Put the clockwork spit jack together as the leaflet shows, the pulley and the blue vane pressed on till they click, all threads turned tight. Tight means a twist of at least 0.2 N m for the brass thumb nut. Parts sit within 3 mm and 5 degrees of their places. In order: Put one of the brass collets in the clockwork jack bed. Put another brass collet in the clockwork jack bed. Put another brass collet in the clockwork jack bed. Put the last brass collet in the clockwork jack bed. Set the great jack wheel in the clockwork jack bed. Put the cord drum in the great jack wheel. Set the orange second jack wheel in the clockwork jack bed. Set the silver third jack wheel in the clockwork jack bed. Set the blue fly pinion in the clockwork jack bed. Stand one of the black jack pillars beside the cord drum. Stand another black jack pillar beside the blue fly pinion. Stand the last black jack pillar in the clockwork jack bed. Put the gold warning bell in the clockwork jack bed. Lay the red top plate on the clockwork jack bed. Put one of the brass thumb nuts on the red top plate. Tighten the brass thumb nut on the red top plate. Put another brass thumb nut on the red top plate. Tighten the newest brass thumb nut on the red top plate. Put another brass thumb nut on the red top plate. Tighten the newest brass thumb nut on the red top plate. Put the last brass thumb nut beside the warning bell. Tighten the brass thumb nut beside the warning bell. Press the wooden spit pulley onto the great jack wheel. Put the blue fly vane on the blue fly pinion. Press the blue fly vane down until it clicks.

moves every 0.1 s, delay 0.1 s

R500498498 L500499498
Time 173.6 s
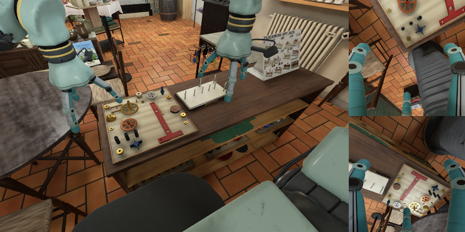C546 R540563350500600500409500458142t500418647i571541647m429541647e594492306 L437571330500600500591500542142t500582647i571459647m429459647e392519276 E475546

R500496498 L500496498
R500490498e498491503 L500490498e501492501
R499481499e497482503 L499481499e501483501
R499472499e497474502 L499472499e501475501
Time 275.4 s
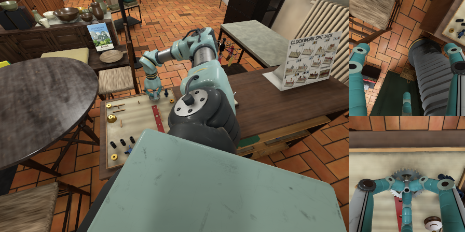C553 R471654404500600500597500475008t500487632i511506632m490506632e526561374 L385569257500600500534500594142t500582647i571459647m429459647e391517187 E429553

R504454499500499500500
R511455499t500506496i492495494
R521460499i491495494m509495494
R533471499500499500500t500507495i490494492m510494492
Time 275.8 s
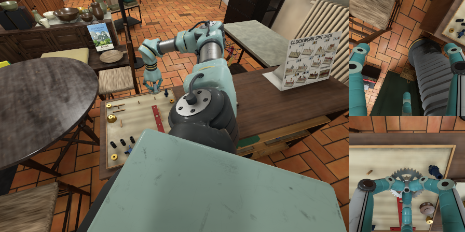C553 R473639404500600500597500476008t500487632i511506632m490506632e531556374 L385569257500600500534500594142t500582647i571459647m429459647e391517187 E429553

R545481498500498500500
R554488499500498500500m510494493e539484488 Le500501504
R561491498500498500500i490494493
R564492499500498500500
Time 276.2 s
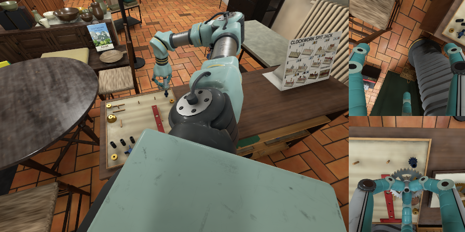C553 R488633404500600500598500478008t500487632i511506632m490506632e543549371 L385569258500600500534500594142t500582647i571459647m429459647e391517187 E429553

R566493498
R567493498499498500500
R567493498e535483478
R567492499500498500500e535487476
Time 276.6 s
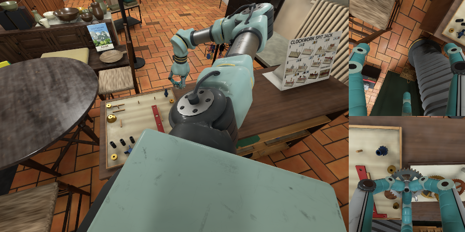C553 R511631404500600500598500480008t500487632i511506632m490506632e558542363 L385569258500600500534500594142t500582647i571459647m429459647e391517187 E429553

R566492499500498500500
R567492499500498499500
R567492499500498499500
R566492498e525492476
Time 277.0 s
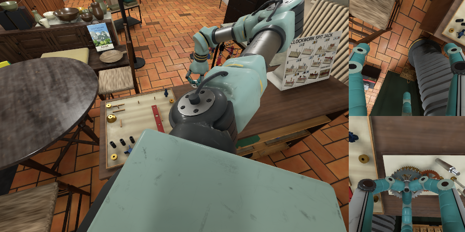C553 R534629404500600500598500482008t500487632i511506632m490506632e570537354 L384569258500600500534500594142t500582647i571459647m429459647e391517187 E429553

R564493498500498500500e523497478
R558495498
R549498499500498500500
R536504499
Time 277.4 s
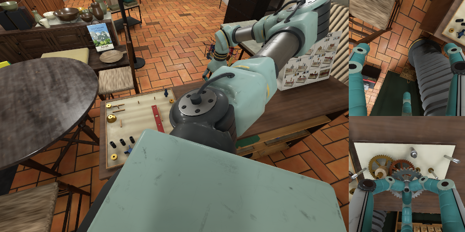C553 R555628403500600499599500484008t500487632i511506632m490506632e578535346 L384569258500600500534500594142t500582647i571459647m429459647e391517187 E429553

R524513499
R513515499
R506510499
hold
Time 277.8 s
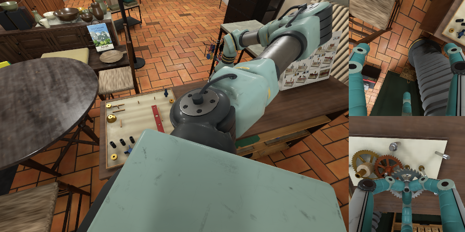C553 R563632403500600499599500485008t500487632i511506632m490506632e580537345 L384569258500600500534500594142t500582647i571459647m429459647e391517187 E429553

hold
hold
R500504497
R500510496
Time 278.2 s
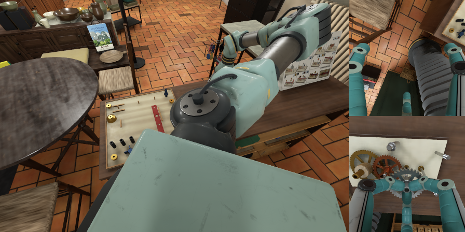C553 R564633403500600500599500485008t500487632i511506632m490506632e580538345 L384569258500600500534500594142t500582647i571459647m429459647e391517187 E429553

R500513496
R501512497
R501512498
R501515499e498514504
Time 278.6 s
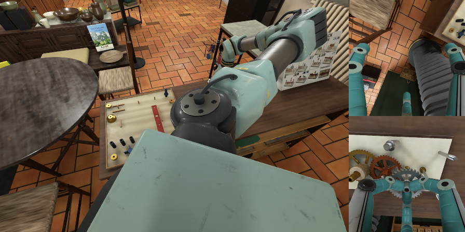C553 R564638402500600499599500485008t500487632i511506632m490506632e580540345 L384569258500600500534500594142t500582647i571459647m429459647e391517187 E429553

R500520498
R500523498
R500521498
R500516498
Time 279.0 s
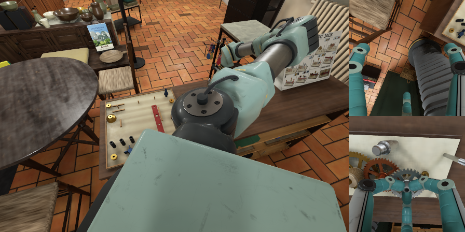C553 R564645402500600499599500485008t500487632i511506632m491506632e579544347 L384569258500600500534500594142t500582647i571459647m429459647e391517187 E429553

R501509499
hold
R500499499501499500500
hold
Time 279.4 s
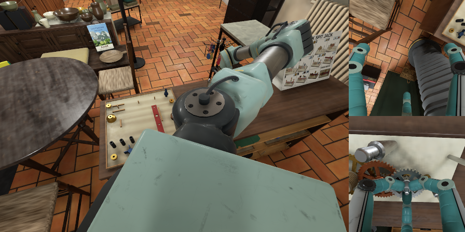C553 R564648402500600500599500485008t500487632i511506632m491506632e579547348 L384569258500600500534500594142t500582647i571459647m429459647e391517187 E429553

hold
Rt500505497i492495494m507495495
Rt500502499i497498498m502498498
Rt500499500i501500500m499500500
Rt500498500i502501500m498501500
Rt500497500i503502500m497502500
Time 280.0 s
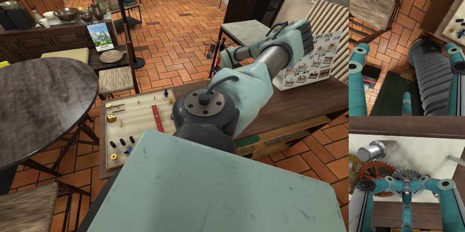C553 R563648403500600500599500486010t500486632i512506633m489506633e579547348 L384569258500600500534500594142t500582647i571459647m429459647e391517188 E429553

Rt500496500i503502500m497502500
R501499499t500495500i505503500m494504500
Rt500495500m495503500
Rt500497500i502502500
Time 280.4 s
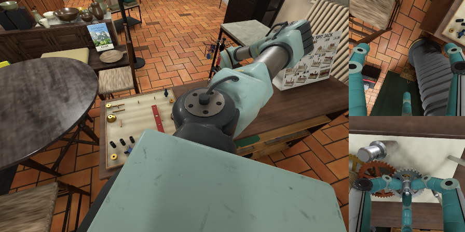C553 R564649403500600500599500486020t500481632i516509632m485509632e579547348 L384569258500600500534500594142t500582647i571459647m429459647e391517188 E429553

Rt500499500
R500496498
R500485498
R500472498
R500460499
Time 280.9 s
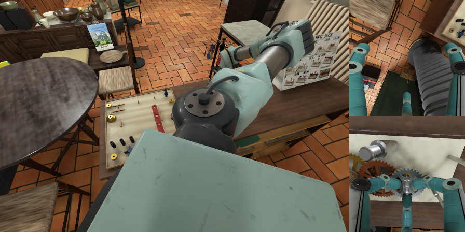C553 R563647402500600500599500486024t500479632i517510632m483510632e579546347 L384569258500600500534500594142t500582647i571459647m429459647e391517187 E429553

R498455499e505478492
R489458500
R479466501
R467479502
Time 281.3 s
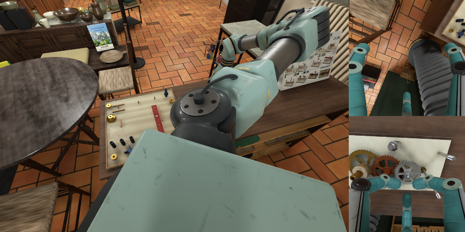C553 R562634403500600500599500486024t500479632i517510632m483510632e581538344 L384569258500600500534500594142t500582647i571459647m429459647e391517188 E429553

R459490503
R449498504500501500500
R443501504e476507524
R437503504e473511526
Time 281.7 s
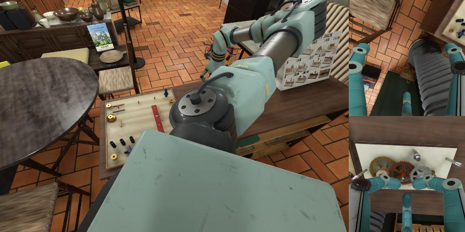C553 R549629404500600500599500486024t500479632i517510632m483510632e576535348 L384569258500600500534500594142t500582647i571459647m429459647e391517188 E429553

R436503504
R436503505500500501500
R437503504
R436503505
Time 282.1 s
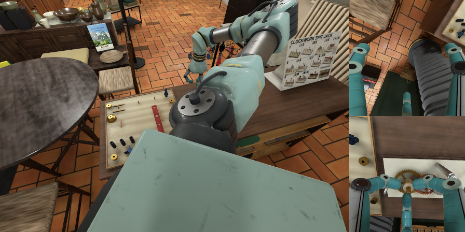C553 R527631406500600500599500485024t500479632i517510632m483510632e567539357 L384569258500600500534500594142t500582647i571459647m429459647e391517187 E429553

R437503505
R439503504
R443503504501501500500
R451506503
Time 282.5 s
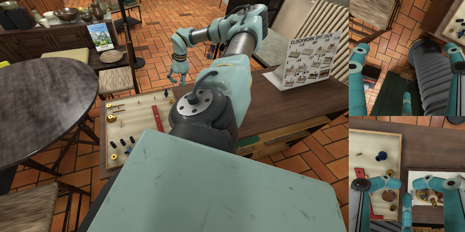C553 R505632408500600500599500485024t500479632i517510632m483510632e554544366 L385569258500600500534500594142t500582647i571459647m429459647e391517187 E429553

R460511502
R473518501
R484522500
R494517500
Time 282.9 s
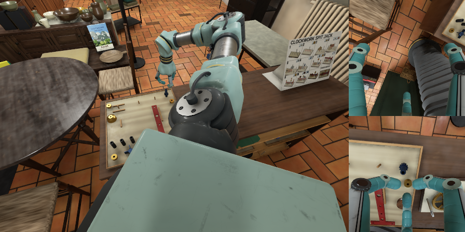C553 R490636410500600500599500484024t500479632i517510632m483510632e543550371 L385569258500600500534500594142t500582647i571459647m429459647e391517187 E429553

R498508499
hold
hold
hold
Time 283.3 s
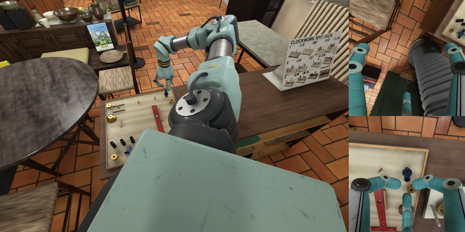C553 R488641410500600500599500484024t500479632i517510632m483510632e540552372 L385569258500600500534500594142t500582647i571459647m429459647e391517187 E429553

hold
R501506499
R501513500
R501519500499500500500
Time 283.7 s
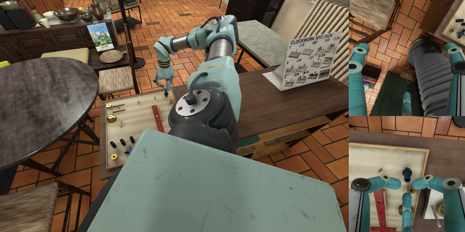C553 R488642410500600501599500484024t500479632i517510632m483510632e540552372 L385569258500600500534500594142t500582647i571459647m429459647e391517187 E429553

R501520499
R501518499
R500516499
R501510499
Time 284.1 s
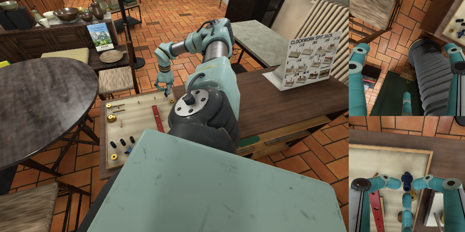C553 R488650410500600499599500484024t500479632i517510632m483510632e537554372 L385569258500600500534500594142t500582647i571459647m429459647e391517187 E429553

hold
R501500498
hold
hold
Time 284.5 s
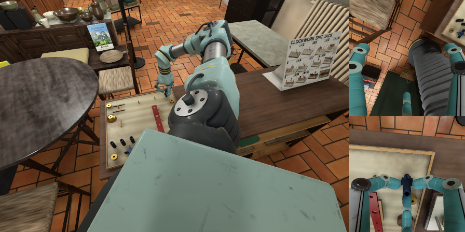C553 R488652410500600499599500484024t500479632i517510632m483510632e536555373 L385569258500600500534500594142t500582647i571459647m429459647e391517187 E429553

Rt500504500i497498500m503498500
Rt500505500i496498500m504497500
Rt500505500i496498500
Rt500504500i496498500m504498500
Rt500504500i496497500m504498500
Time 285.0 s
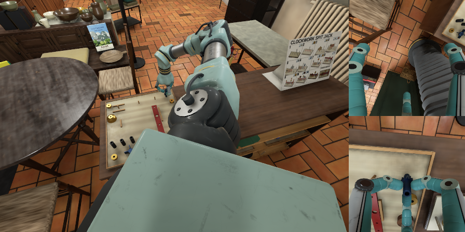C553 R488652410500600500599500484016t500484632i514508632m486508632e536555373 L385569258500600500534500594142t500582647i571459647m429459647e391517187 E429553

Rt500504500i496497500m504498500
Rt500499500i501500500m504498500
Rt500501499i498498498m502499498
Rt500504497i494496495m505497496
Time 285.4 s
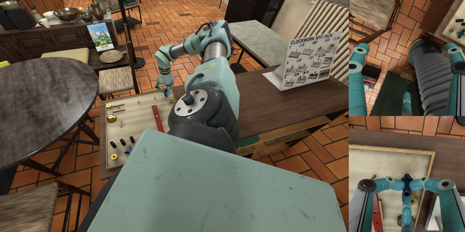C553 R488652410500600500599500484010t500487633i512507633m489506633e536555373 L385569258500600500534500594142t500582647i571459647m429459647e391517187 E429553

Rt500506496i491495494m506496494
R500496499m506496496
R500483499
R501468499
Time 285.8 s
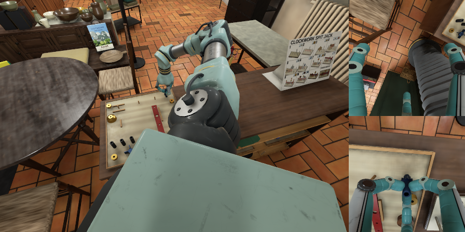C553 R488652410500600500599500484009t500487632i511506632m490506632e536555373 L385569258500600500534500594142t500582647i571459647m429459647e391517187 E429553

R504456499i493496496
R508452498t500505497i493495495m506496495
R518457498t500506496i492495494m507496494
R530465498500501500500t500507496i491494493m508495494e528487490
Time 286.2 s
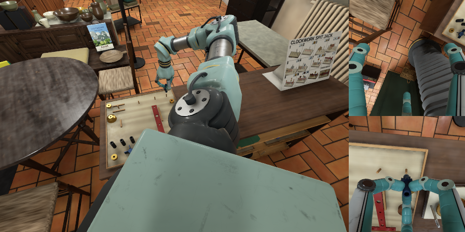C553 R489640410500600500599500484008t500487632i510506632m490506632e541551371 L385569257500600500534500594142t500582647i571459647m429459647e391517187 E429553

R543477498m509495494e533487487
R553485497e537487483
R561490496
R566492496
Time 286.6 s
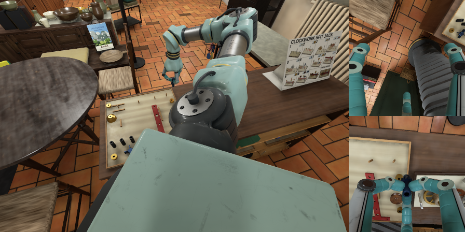C553 R502630410500600500599500483008t500487632i511506632m490506632e552545367 L385569258500600500534500594142t500582647i571459647m429459647e392517187 E429553

R568492496500501500500
R569491496
R569491496e532490476
R570492497
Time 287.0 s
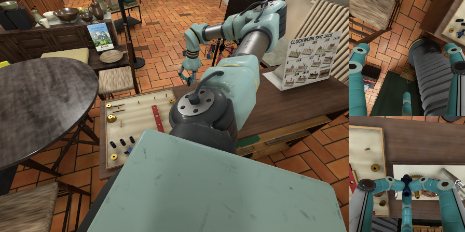C553 R525628409500600500598500483008t500487632i511506632m490506632e565539359 L385569258500600500534500594142t500582647i571459647m429459647e391517187 E429553

R570492497500501500500
R569492497
R568492496e521498480
R565492496
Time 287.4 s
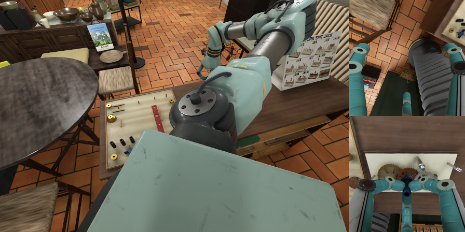C553 R549626408500600500598500482008t500487632i511506632m490506632e575536350 L384569258500600500534500594142t500582647i571459647m429459647e391517187 E429553

R557495496
R546499497
R532508498500501499500
R521515499
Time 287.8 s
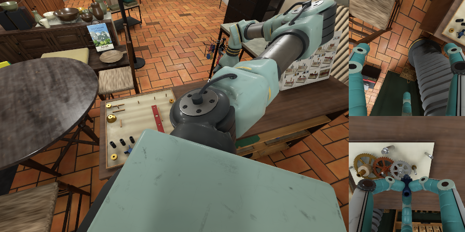C553 R569625407499600500598501482008t500487632i511506632m490506632e581536344 L384569258500600500534500594142t500582647i571459647m429459647e391517188 E429553

R510514499
Ri491493493m508495494
hold
hold
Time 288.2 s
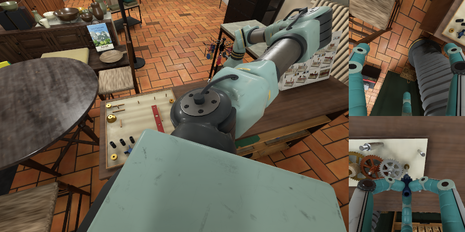C553 R574629407500600500598500481008t500487632i511506632m490506632e581539344 L384569258500600500534500594142t500582647i571459647m429459647e391517187 E429553

hold
R502504498
R502509498
R502512499
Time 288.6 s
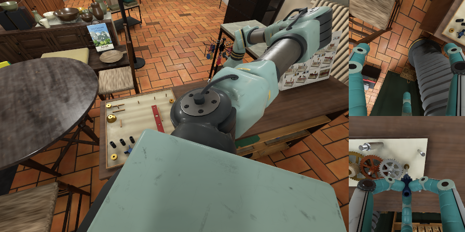C553 R574630407500600500598499481008t500487632i511506632m490506632e581539344 L384569258500600500534500594142t500582647i571459647m429459647e391517188 E429553

R501512499
R501514499
R501518498
R501522498e498519504
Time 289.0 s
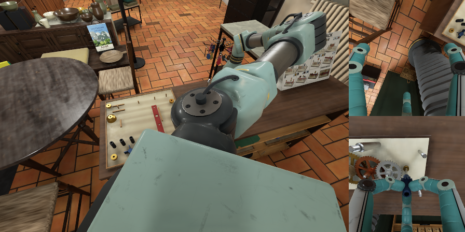C553 R575635407500600500598500481008t500487632i511506632m490506632e581542345 L384569258500600500534500594142t500582647i571459647m429459647e391517187 E429553

R500524499
R500521499
R500516499
R501509499
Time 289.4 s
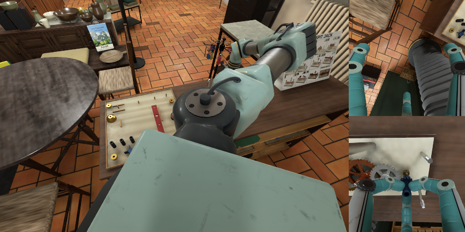C553 R575643407500600500598500481008t500487632i510506632m490506632e580548346 L384569258500600500534500594142t500582647i571459647m429459647e391517188 E429553

R501503499t500506496i493493494m506495495
Rt500505497i494494496m505496497
hold
hold
